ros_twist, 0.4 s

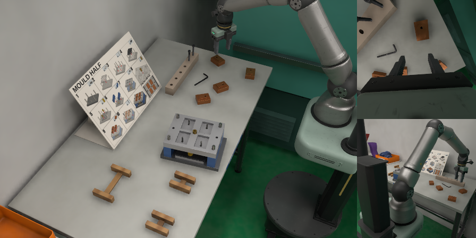R 585 -126 981, 0 -1 -100, -54 -84 1, 57. Base. Camera 140 1263 1991, 30 -63 -72, -90 -43 0

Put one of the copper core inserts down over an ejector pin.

twist: {linear: {x: 0.074, y: -0.108, z: -0.139}, angular: {x: 0.01, y: 0.02, z: 0.18}}
gripper: {position: 0.061}
cmd_vel: {linear: {x: 0.000, y: 0.000}, angular: {z: 0.000}}
